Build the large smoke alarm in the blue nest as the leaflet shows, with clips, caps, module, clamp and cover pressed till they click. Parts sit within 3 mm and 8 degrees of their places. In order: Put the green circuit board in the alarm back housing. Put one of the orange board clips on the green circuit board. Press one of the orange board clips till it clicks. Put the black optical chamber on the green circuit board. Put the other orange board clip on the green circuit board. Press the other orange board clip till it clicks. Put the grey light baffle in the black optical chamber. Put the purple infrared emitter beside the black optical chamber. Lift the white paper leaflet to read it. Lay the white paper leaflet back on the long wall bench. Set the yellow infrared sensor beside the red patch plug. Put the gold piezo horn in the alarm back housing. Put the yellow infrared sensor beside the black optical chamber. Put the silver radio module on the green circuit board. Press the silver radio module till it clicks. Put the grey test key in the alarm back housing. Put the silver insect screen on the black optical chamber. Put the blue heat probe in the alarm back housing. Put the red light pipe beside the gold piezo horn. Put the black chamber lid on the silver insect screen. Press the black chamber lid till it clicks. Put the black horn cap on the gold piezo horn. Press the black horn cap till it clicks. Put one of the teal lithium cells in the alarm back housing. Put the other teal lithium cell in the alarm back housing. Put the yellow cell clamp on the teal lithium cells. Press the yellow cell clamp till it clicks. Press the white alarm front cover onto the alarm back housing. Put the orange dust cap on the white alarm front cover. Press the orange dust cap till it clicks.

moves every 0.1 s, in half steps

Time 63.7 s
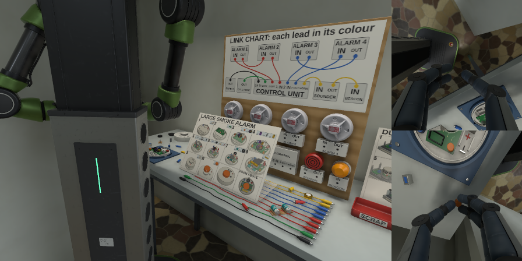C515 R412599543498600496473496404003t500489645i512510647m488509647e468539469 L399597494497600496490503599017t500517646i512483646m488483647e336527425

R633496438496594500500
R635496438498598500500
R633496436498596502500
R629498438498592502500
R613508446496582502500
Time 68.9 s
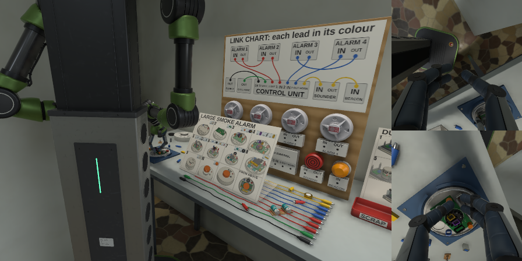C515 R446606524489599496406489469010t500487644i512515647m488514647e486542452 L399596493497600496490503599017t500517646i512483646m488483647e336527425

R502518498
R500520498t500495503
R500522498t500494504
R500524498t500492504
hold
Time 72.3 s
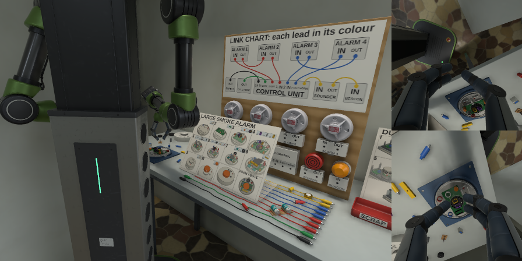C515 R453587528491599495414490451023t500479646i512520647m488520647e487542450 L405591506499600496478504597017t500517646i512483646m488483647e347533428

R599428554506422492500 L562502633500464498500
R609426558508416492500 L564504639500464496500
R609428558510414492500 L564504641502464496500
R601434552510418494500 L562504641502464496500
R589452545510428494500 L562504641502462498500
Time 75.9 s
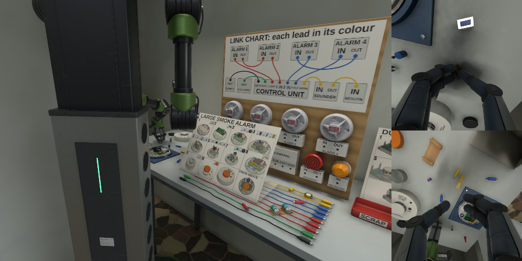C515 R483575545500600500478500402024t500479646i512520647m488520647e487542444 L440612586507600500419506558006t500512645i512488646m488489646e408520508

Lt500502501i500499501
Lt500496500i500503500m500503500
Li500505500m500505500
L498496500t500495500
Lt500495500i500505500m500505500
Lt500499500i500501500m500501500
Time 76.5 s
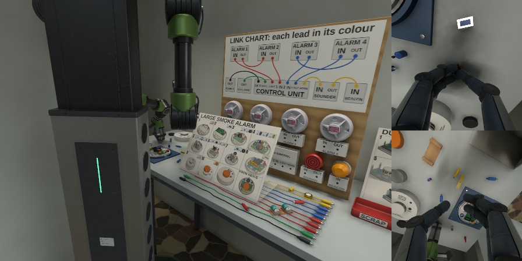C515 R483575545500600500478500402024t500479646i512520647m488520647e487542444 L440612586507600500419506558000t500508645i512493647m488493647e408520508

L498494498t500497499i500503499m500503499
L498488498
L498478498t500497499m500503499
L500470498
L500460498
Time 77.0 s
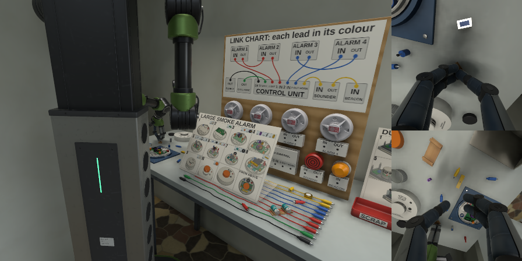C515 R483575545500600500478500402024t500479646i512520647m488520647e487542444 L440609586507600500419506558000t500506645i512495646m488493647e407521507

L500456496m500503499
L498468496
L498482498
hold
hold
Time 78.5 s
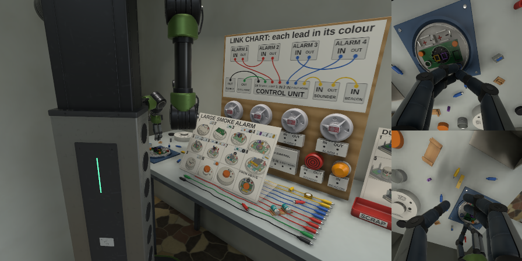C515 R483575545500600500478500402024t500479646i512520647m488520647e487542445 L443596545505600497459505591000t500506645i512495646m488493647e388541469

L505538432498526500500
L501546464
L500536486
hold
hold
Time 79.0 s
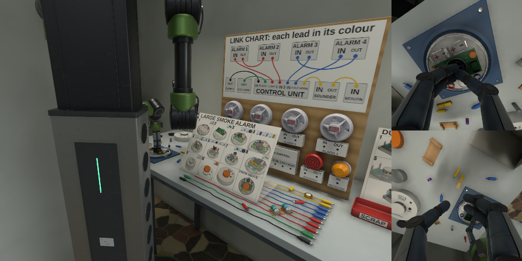C515 R483575545500600500478500402024t500479646i512520647m488520647e487542445 L444604537504600495470506595000t500506645i512495646m488493647e384541464

hold
hold
L500502498
L500504500
L500508500
L500510500
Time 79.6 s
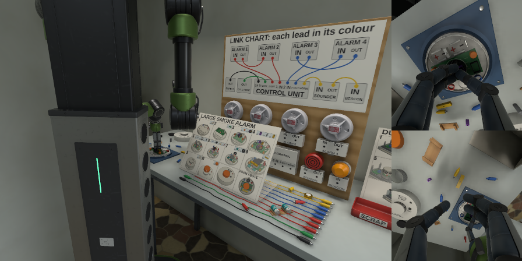C515 R483575545500600500478500402024t500479646i512520647m488520647e487542445 L444605537505600495470506595000t500506645i512495646m488493647e384541464

hold
hold
hold
Lt500499499
Lt500499500m500501500
Lt500501500i500499500m500499500
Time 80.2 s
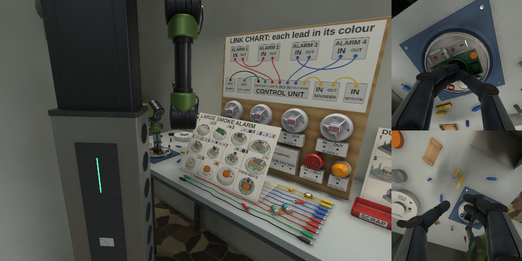C515 R483575545500600500478500402024t500479646i512520647m488520647e487542445 L444606537505600495470506595000t500507645i512495646m488493647e384541464

Lt500502500i500497500m500498500
Lt500504500i500496500m500496500
Lt500504500i500496500m500496500
hold
Lt500502500i500498501
Lt500502500i500498501
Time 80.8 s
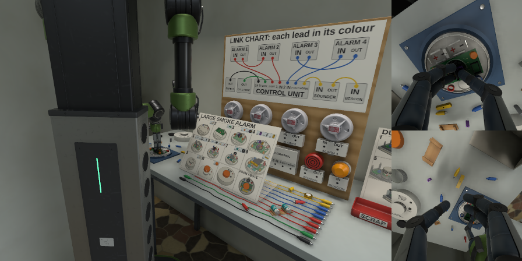C515 R483575545500600500478500402024t500479646i512520647m488520647e487542445 L444606537505600495470506595005t500511645i512490646m488489647e384541464

L500490498
L500478498
L500458498
L498444498
L498454498498500500500
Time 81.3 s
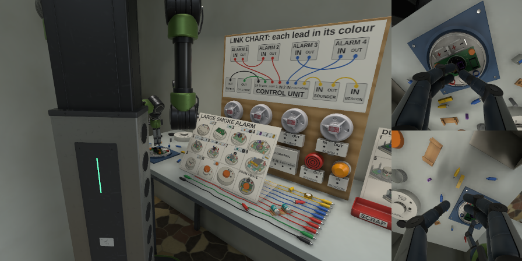C515 R483575545500600500478500402024t500479646i512520647m488520647e487542445 L444599537505600496470506595007t500513645i512489647m488488647e384541464

hold
hold
L500498498500500500500
hold
R500496498500502498500
R512480498500510494500
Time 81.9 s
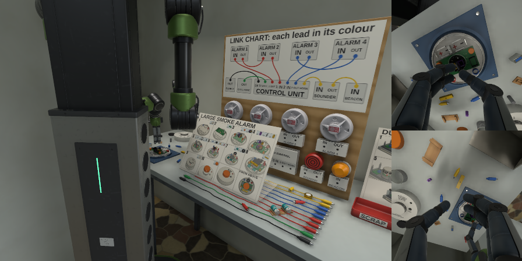C515 R483575545500600500477500403024t500479646i512520647m488520647e487542445 L444597537505600495470506595007t500513645i512489647m488488647e384541464

R528466498500520488500
R552468501498536478500
R570482501495550468500
R588494501491562460500
R598500504487570458500
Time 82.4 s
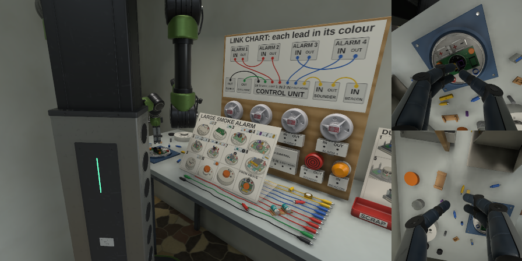C515 R497571545519598493447505415024t500479646i512520647m488520647e486542451 L444597537505600495470506595007t500513645i512489647m488488647e384541464

R604502506481574456500
R606502506477576458500
R606502506473574462500
R602502506471570466500
R592502505470560472500
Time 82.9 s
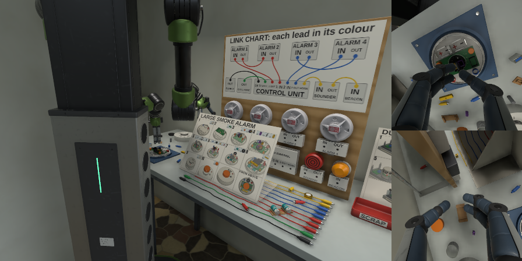C515 R521571547534585460412513453024t500479646i512520647m488520647e486540472 L444597537505600495470506595007t500513645i512489647m488488647e384541464

R576500503474550478500
R548498501482532486500
hold
R504498498498504498500
hold
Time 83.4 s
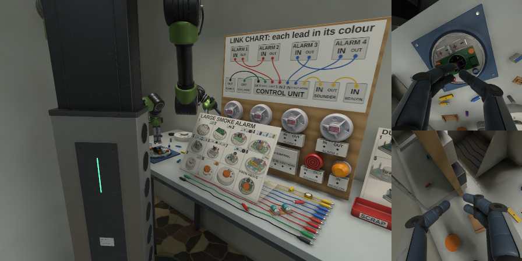C515 R529571547531578446406516469024t500479646i512520647m488520647e489536485 L444597537505600495470506595007t500513645i512489647m488488647e384541464

hold
R486486506506490504500 L492476506t500504500i500495500m500496500
R472478516512476510500 L482454518t500509500i500490500m500491500
R450498529520458518500 L461448541t500509500m500491500
R433530539524442526500 L441460563
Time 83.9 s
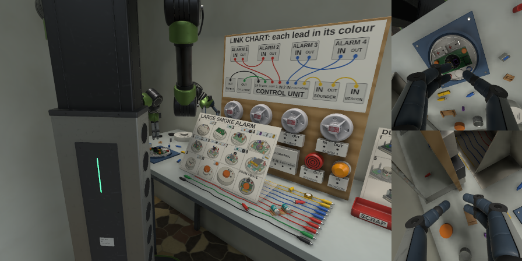C515 R523570551533584458412512455024t500479646i512520647m488520647e487537482 L440590541505600495470507595022t500521645i512481647m488481647e384541464

R419558547525430534500 L421476583
R411572553525424542500 L410484597
R407578557521420548500 L404490604
R409580559517420550500 L404490606
R417580557511426548500 L404490607
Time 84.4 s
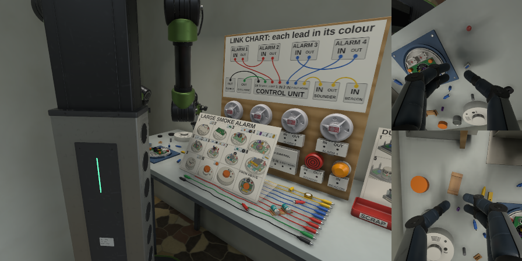C515 R504587563519597487449498414024t500479646i512520647m488520647e486540470 L420587563505600494470507595026t500522645i512479647m488479647e384541471

R427580549507436544500 L404492603
R447584535503454532500 L410498597
R468584521502470522500 L421510585
R484562510 L443532561
L465548535
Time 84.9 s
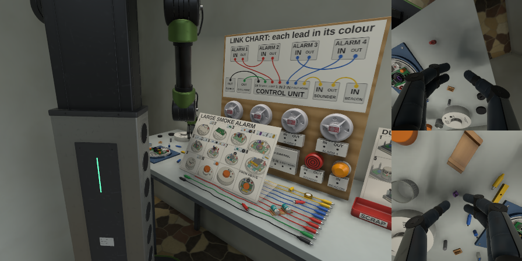C515 R494603570503600491476492403024t500479646i512520647m488520647e487540471 L403590582505600494470507595026t500522645i512479647m488479647e384538484

R498508498502498502500 L484542514
R500500496
hold
hold
hold
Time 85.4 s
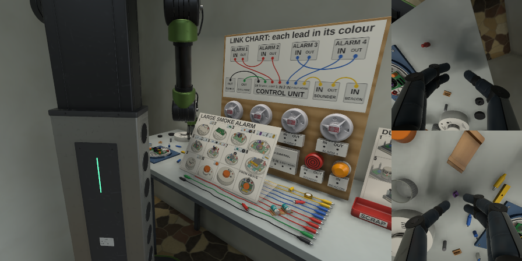C515 R494604570502600491477492403024t500479646i512520647m488520647e487540471 L402594583505600495470507595026t500522645i512479647m488479647e383537485

R498510498504498488500t500501500i500499500m500499500
R496524498506498476500t500507498i500495499m500495499
R494534494508498472500t500503500i500497500m500497500
R496534496508498476500t500508497i500494498m500494498
R498534496504498484500t500499500i500499500m500499500
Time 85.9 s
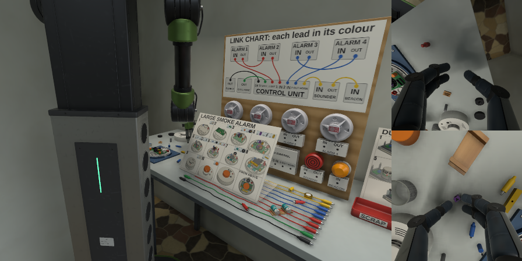C515 R494610570517598496477500403013t500485644i512515646m488515646e485540469 L402595583505600495470506595026t500522645i512479647m488479647e383537485

R498528498i500501500m500501500
R500518498i500502501m500502501
Rt500498501
hold
hold
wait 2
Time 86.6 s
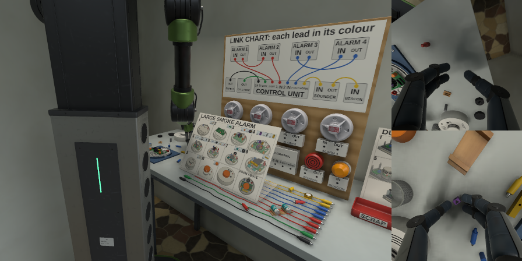C515 R494613570519598496478501403018t500482645i512517647m488517647e485540470 L402595583505600495470506595026t500522645i512479647m488479647e383537485

Rt500505500i500495500m500495500
hold
R500500496t500505500i500495500m500495500
Rt500505500i500494500m500494500
Rt500505500i500495500m500495500
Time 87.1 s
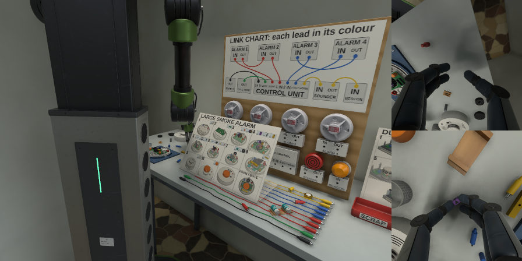C515 R494613569519598496478501403007t500487646i512512647m488511647e485540470 L402595583505600495470506595026t500522645i512479647m488479647e383537485

R500498498t500500499i500499500m500494500
Rt500499500m500494500
Rt500504498i500495498m500498499
R500496498
R500490498
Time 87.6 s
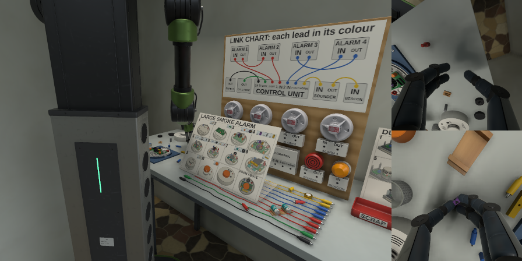C515 R494613569519598496478501403003t500488645i512511647m488506646e485540470 L402595583505600495470506595026t500522645i512479647m488479647e383537485

R500482498
R500474498
R500466498
R500458500
R500460500
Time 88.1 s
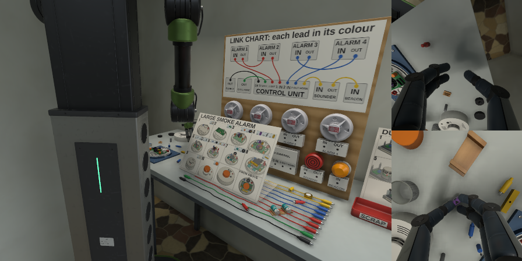C515 R494606569519598496478501403003t500488645i512511647m488506646e485540468 L402595583505600495470506595026t500522645i512479647m488479647e383537485

hold
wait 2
R498498498
hold
R494486494500502500500 L496482498
R486466490502508500500 L492454498
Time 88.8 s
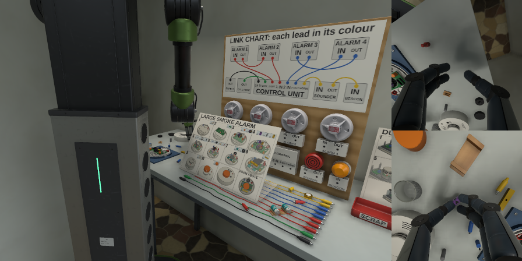C515 R494604569519598496477501403003t500488645i512511647m488506646e485541468 L402594583505600495470506595026t500522645i512479647m488479647e383537485

R464456479502520500500 L468438499
R437464463500536500500 L434444501
R409478447500552500500 L422480501
R387486436500564500500 L440528501
R373490430500572498500 L470550500
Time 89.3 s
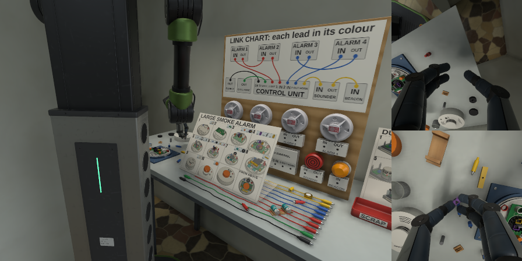C515 R479597561517598492451501413003t500489645i512511647m488506646e483541466 L391587583505600495470506595026t500522645i512479647m488479647e380538484

R367492428500576500500 L490538500
R369492426500576500500
R375492428498574500500
R389502434498566500500
R407518447498554500500
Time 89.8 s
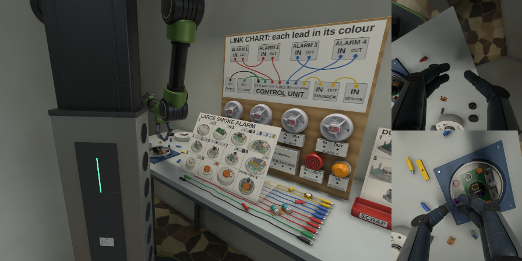C515 R451596545511598485412502452003t500489645i512511647m488506646e475539471 L389592583505600495470507595026t500522645i512479647m488479647e380538484

R435534461498538500500
R464546477
R486540490498510502500
R496526496
hold
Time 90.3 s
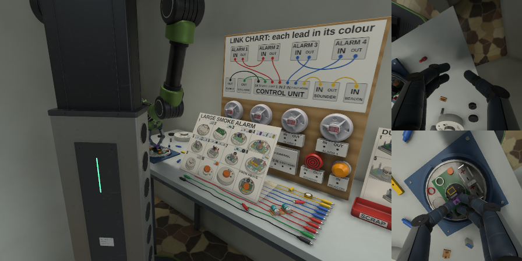C515 R443604540508598482405502468003t500489645i512511647m488506646e471538474 L389592583505600495470506595026t500522645i512479647m488479647e380538484

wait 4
R502498498
L502498498
hold
hold
R502502498498498500500
R502504498498498502500
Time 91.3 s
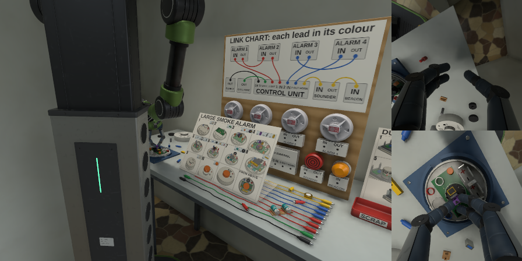C515 R443604540508598481405502468003t500489645i512511647m488506646e471538474 L390592583505600495470506595026t500522645i512479647m488479647e380538484

R502508498
R500510498
R500508496t500503500i500494498
R500504498
hold
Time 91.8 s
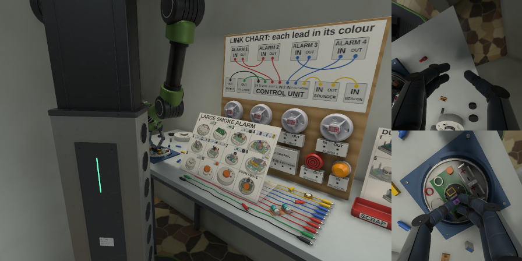C515 R443606540507598481406501467003t500489646i512511647m488506646e471538474 L390592583505600495470506595026t500522645i512479647m488479647e380538484

hold
Rt500502499i500496498
Rt500501500i500499500
Rt500499500i500501500m500501500
Rt500497500i500502500m500503500
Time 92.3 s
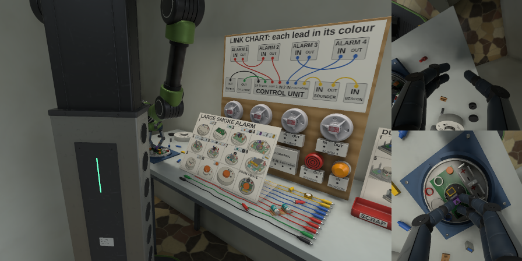C515 R443606540507598481406501467004t500488646i512513648m488507646e471538474 L390592583505600495470506595026t500522645i512479647m488479647e380538484

Rt500496500i500503499m500504500
Rt500494500i500504499m500505500
Rt500494500m500506500
Ri500501500m500505501
R502498498t500495501m500504501
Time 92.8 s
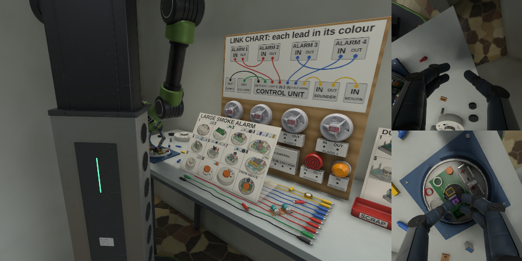C515 R443606540507598481406501467013t500484645i512516647m488513646e471538474 L389592583505600495470506595026t500522645i512479647m488479647e380538484

R502490498
R502478498t500496501
R502458498t500501500m500501500
R500444498t500502500
R500454498t500503500
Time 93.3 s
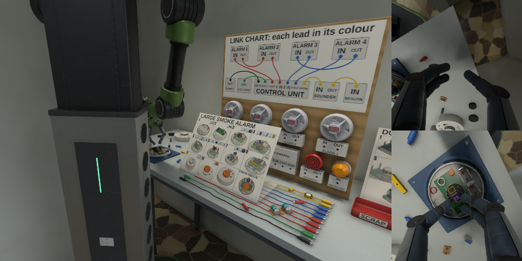C515 R443599540507598481406501467016t500482646i512516647m488515647e471538474 L390592583505600495470506595026t500522645i512479647m488479647e380538484

hold
hold
hold
hold
R516470500508498504500
R532440503518496508500
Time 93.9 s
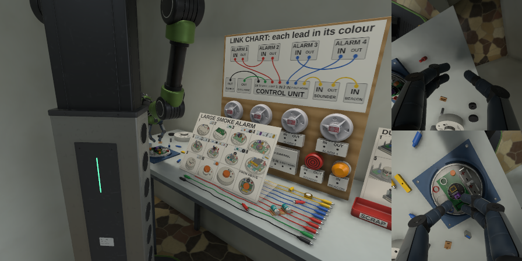C515 R444595540506598483406500467015t500483646i512516647m488515647e472538473 L389592584505600495470507595026t500522645i512479647m488479647e380538484

R552412503526496510500
R566396503530498508500
R580382499534500503500
R590376495536502497500
R598376486534504487500
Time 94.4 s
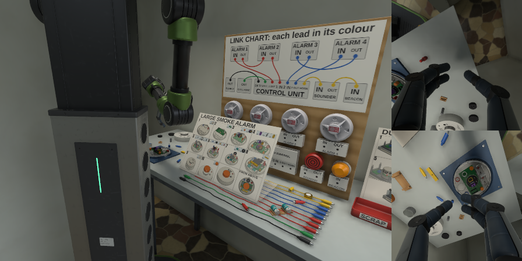C515 R460571541502600508406505466015t500483646i512516647m488515647e481541460 L390592583505600495470507595026t500522645i512479647m488479647e380538484

R604382476532506477500
R611390462527510466500
R617400450519516460500
R619412440509520454500
R619424430501522450500
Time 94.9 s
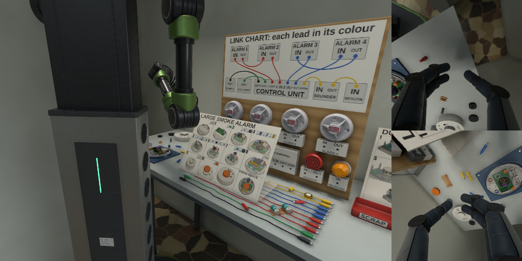C515 R485548533529593522409534478015t500483646i512516647m488515647e487542449 L390592583505600495470506595026t500522645i512479647m488479647e380538484

R619438420493526448500
R619446412487530450500
R620456404479534458500
R620464400475540468500
R618474394474546482500
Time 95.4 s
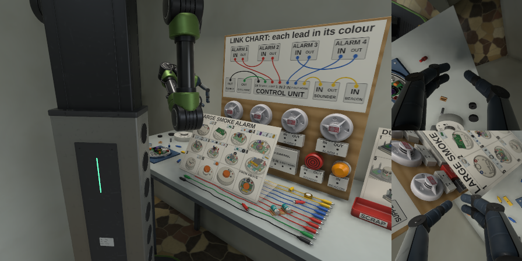C515 R512537513559581500419559492015t500483646i512516647m488515647e491541440 L390592583505600495470506595026t500522645i512479647m488479647e380538484

R614482388476550494500
R612490382478556508500
R608496380482560520500
R600504380488560530500
R594508381493560536500
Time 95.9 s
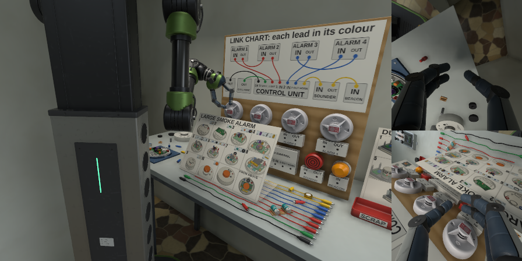C515 R536536487541585466415549520015t500483646i512516647m488515647e484541436 L390592583505600495470506595026t500522645i512479647m488479647e380538484

R586514381497556540500
R584520381501554540500
R580526377503552542500
R578532371507548542500
R578538365509544540500
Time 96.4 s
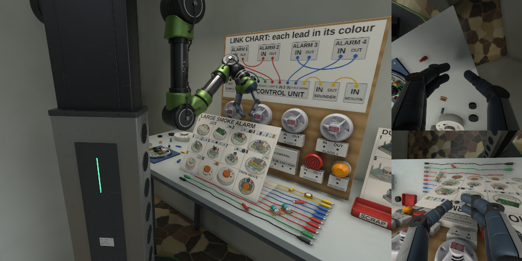C515 R553542461496592461418520554015t500483646i512516647m488515647e483542448 L390592583505600495470506595026t500522645i512479647m488479647e380538484

R576544363511538536500
R570550363510530528500
R562554371506518516500
R550560385502508506500
R537564411
